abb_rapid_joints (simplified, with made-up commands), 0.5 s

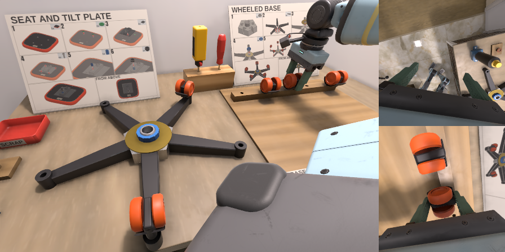R joints 79 116 -55 80 109 -81 -80, 277 -752 69, 7 -4 -100, 76 -65 8, 57. L joints 160 43 -90 86 -64 115 -105, 502 264 275, 0 0 -100, 44 -90 1, 110. Torso joints 273. Base. Head -52 40. Camera 206 -67 362, 47 -60 -65, -79 -62 0
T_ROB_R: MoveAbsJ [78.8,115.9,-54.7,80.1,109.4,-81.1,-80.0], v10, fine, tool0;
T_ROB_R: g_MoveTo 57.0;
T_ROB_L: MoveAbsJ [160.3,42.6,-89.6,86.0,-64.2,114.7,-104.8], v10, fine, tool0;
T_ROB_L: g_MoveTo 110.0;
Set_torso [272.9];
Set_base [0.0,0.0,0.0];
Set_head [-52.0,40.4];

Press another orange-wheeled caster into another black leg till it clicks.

T_ROB_R: MoveAbsJ [69.3,119.6,-34.7,82.1,112.1,-92.5,-58.7], v300, fine, tool0;
T_ROB_R: g_MoveTo 47.5;
T_ROB_L: MoveAbsJ [160.4,42.5,-89.6,85.8,-64.2,114.8,-104.9], v10, fine, tool0;
